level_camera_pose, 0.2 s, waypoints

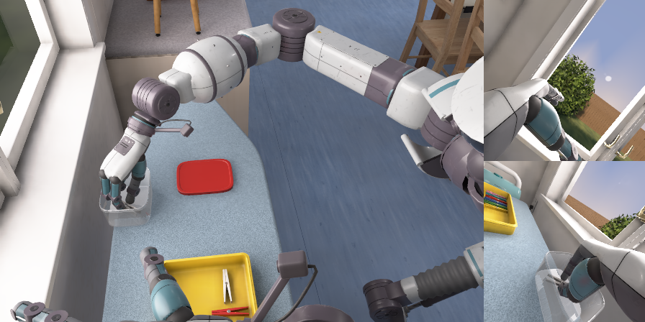R -269 762 626, -13 98 -17, -58 -21 -78, 1, tips 21 42 153, 24 72 155, 9 55 87. L -159 427 227, -68 26 69, 73 22 64, 119, tips 21 14 152, 30 -130 154, 6 -130 154. Camera 1671, 1 71 71, 100 -1 0
R433690406487598483442479422001t500500500i500500500m500500500 L460607307432526569573522564119t500500500i500500500m500500500

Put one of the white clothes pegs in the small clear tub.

R433690406487598483442479422002m500500501
